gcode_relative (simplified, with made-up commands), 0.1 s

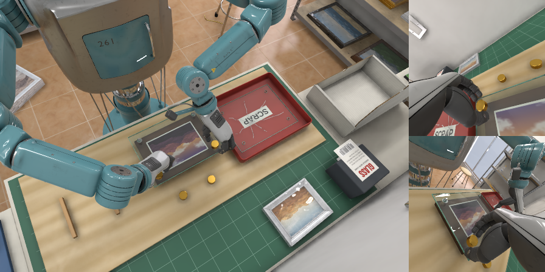R 530 -82 66, 0 0 -100, -35 94 0, 34, tips 15 22 124, 24 72 125, 7 71 125. L 529 109 67, 0 -1 -100, -92 -40 0, 34, tips 15 -22 124, 24 -71 126, 6 -71 125. Base. Camera 770 -123 768, -36 28 -89, 51 86 6

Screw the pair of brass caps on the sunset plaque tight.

T1 G91 G1 X0.4 Y-0.4 Z0.0 A-0.3 B0.0 C10.4 S34.5
T2 G91 G1 X0.0 Y0.0 Z0.0 A0.4 B-0.2 C11.0 S33.9
